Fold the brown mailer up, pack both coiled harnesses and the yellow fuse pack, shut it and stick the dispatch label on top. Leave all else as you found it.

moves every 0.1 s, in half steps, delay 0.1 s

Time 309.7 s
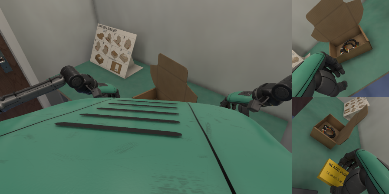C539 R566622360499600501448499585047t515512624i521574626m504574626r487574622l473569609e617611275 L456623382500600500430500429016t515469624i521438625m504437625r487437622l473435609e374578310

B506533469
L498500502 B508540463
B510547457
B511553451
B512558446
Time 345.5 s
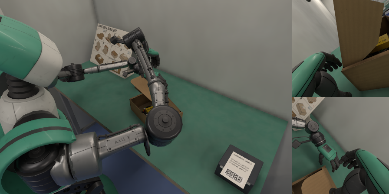C539 R490608428501600503542497591065t515507625i521587625m504587625r488588622l472589609e502594328 L506656450540587470431550552070t515495625i521411626m504411625r487410622l473410609e391627459

hold
hold
R491516491 L493502493
R484532482 L484504484
R480540478 L480506482
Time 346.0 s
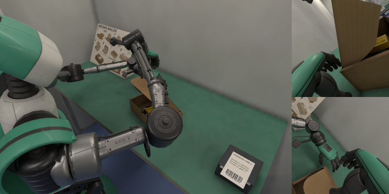C539 R489610427501600503542497591065t515507625i521587625m504587625r488588622l472589609e502595328 L505656449540587470431550552070t515495625i521411626m504411625r487410622l473410609e390627459

R480538480 L480504482
R484540486502500500500 L487504488
R487540490504500498500
R485540488513500493500
R482540484522500488500
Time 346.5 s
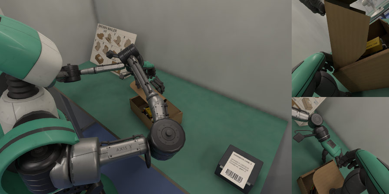C539 R485620423503600506542494591066t515506625i521587625m504587625r488588622l472589609e504602323 L502657446540587470431550552070t515495625i520410626m504411625r487410622l473410609e386628460

R480538482528500485500
R482538482530500485500 Li501501500
R489538489528498487500e500536450
R499536494523498491500e499530460
R508532501515500494500e497524473
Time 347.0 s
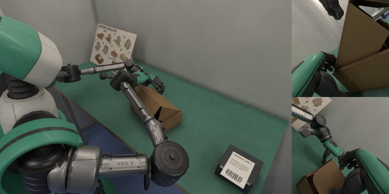C539 R481630420514594530539467586066t515506625i521587625m504587625r488588622l472589609e505611311 L502657446540587470430550552070t515495625i521411626m504411625r487410622l473410609e386628460

R513528508506500497500
R519524512498500500500
R520524514494500503500
R517526512491500505500 Li501500499
R513528510491500505500
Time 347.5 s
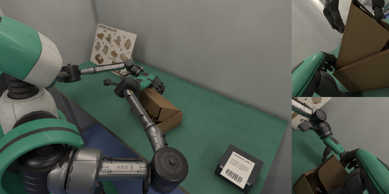C539 R485636422514594531540466585068t516505624i521588625m504587625r488588622l472589609e504615308 L502657446540587470430550552070t515495625i521411625m504411625r487410622l473410609e386628460

R507530505492500503500t498503499
R500530500
R493532495496500502500t498505500i500497500m500499500r500495500l500496501
R489532493494500503500t499509501i500494501m500498500l500495501 Li500500501
R489528493483500508500t499508501
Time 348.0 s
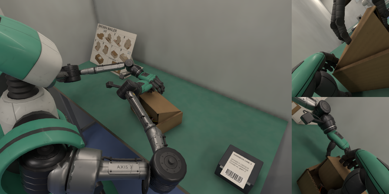C539 R484643422512596527540471587071t517503624i520590625m504588625r488586622l472587609e503617310 L502657446540587470430550552070t515495625i521411625m504411625r487410622l473410609e386628460

R491520495472500513500t498507500i501495500r500498500
R492516497466500514500t498509500i501493500e502476538
R490522497462498518500t498510500m500494500e499476544 L500500500
R494524499462498518500t497512500i501490500
R496522502464498518500t496515500m501491500
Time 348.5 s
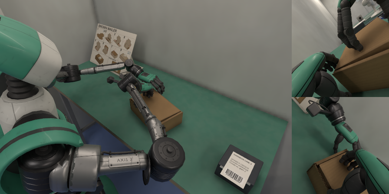C539 R482646420504600508543492590074t519503624i520591625m503593625r488583622l472585610e503614316 L502657446540587470431550552070t515495625i521411625m504411625r487410622l473410609e386628460

R500514502477500511500r500499500l500499500
Rt499494500i500503501m501500501r500505500l500505499
R497520494492498503500
Ri500504501m501501502 Li501501500
Ri500504501
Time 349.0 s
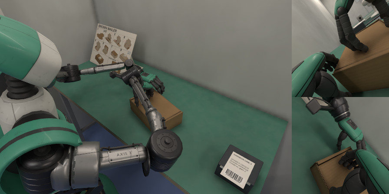C539 R482646421497600494542507590062t515510625i521585625m504587624r488586622l472588609e502612322 L502657446540587470430550552070t515495625i521410625m504411625r487410622l473410609e386628460

hold
R496522504i500504500 L499500510500500500500 B499500497
R495522511492496503500 L496500520500498500500 B497500493
R493522521492494503500i500505500 L493502529500494500500 B494500489
R493522527492494503500 L490500535500494500500 B492500485
R490522533494492503500i500506500 L487500541500494500500 B491500482
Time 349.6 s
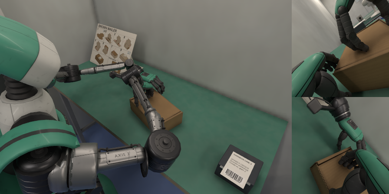C539 R482646421497600494542507591065t515506625i521585626m504587625r488587622l472589609e500612321 L502657446540587470430550552070t515495625i521411625m504411625r487410622l473410609e386628459

R492522535494492503500i500506500 L487500543500492500500e483490510 B491499480
R492522535494492503500 L487502543500492500500 B491499481
R495522530492492503500i501507500 L490502537500494500500 B491500483
R495522524492494503500i500507499m502500501 L492502531500496500500 B493500486
R496522518494496503500 L493502521500496500500 B495500490
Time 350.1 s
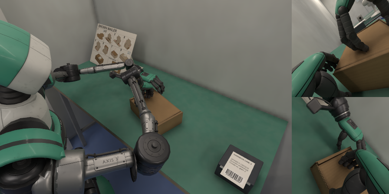C539 R481646420497600494542507591065t515506625i521586626m504588625r488587622l472589609e493611319 L502657446540587470430550552070t515495625i521411625m504411625r487410622l473410609e386627458

Ri500507499 L499502512
Rm501499502
hold
Rm501499502
Ri500503500m501499502
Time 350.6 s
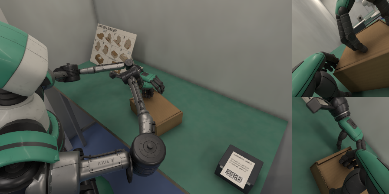C539 R482646421498600494542506591067t515506625i521590625m504587625r488587622l472589609e491611318 L502657446540587470430550552070t515495625i521411625m504411625r487410622l473410609e386626458

hold
Ri500501500
hold
Li500501501
Ri500500501
Li499501500
R502496496502500498500i500499501m501500502 L504500504
R504482484511500495500i500499500 L507498511
R512468469517500492500t500504500i500497500m500495500r500496500l501494500 L508490515
R528462449521506490500t500510500i500492500m499490499r500490500l501488501 L506478515502498500500
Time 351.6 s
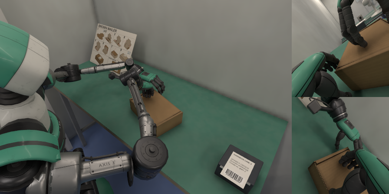C539 R482644419501600500542500591067t515506625i521589626m505587627r488587622l472589609e492612316 L503657448540587470430550551069t515496625i520411626m504411625r487410622l473410609e387626458

R546464437524514487500t500511500i500490500m499487499r500488500l500487500 L500470514504498502500
R561474429522518486500t500511500i500491500m499487499r500488500l500488500 L493466509505496507500
R569482428520520486500t500510500i500489499m500494499r500489500l500496500 L485460504505494509500
R571488426520522488500t500509500i500488500m500494500r500494500l500495500e495502403 L483458504505494509500
R569488424520522486500t500502499i500497499m500497499r500496500e489500404 L481458504505496511500
